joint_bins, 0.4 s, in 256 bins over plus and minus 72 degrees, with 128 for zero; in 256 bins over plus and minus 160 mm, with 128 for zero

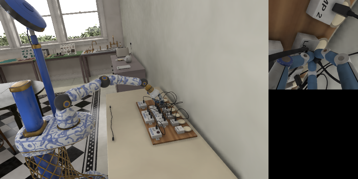R joints -39 79 -56 46 54 38 6, 810 209 59, 61 -3 -79, 79 -5 61, 4, tips 0 -6 144, 11 4 146, -12 4 146. Torso joints 568. Base. Camera 423 -1107 750, 11 92 -38, 98 -15 -9

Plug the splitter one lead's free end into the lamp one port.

128 128 128 129 128 127 128 0 128 131 127 125 126 126 131 127 126 128 128 128 128
